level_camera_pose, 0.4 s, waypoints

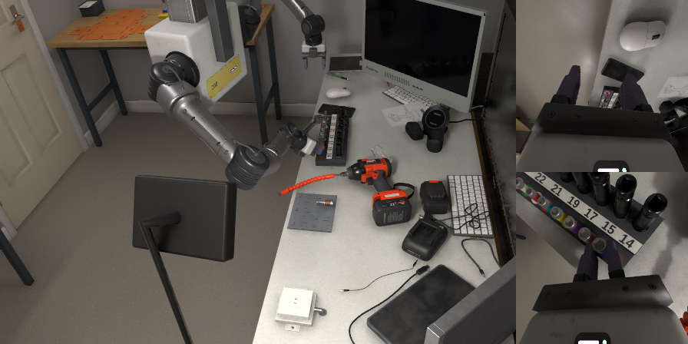R 96 1035 1410, 61 67 42, 56 0 -83, 18. L 133 921 1845, 0 100 0, 98 0 -19, 64. Base. Camera 1091, -7 62 78, 99 12 0
R524759603561567542556500417018 L533730711500600500598500481064 B500500500

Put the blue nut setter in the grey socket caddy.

R524760602561567542556500417033 L533730711499600500598500481064
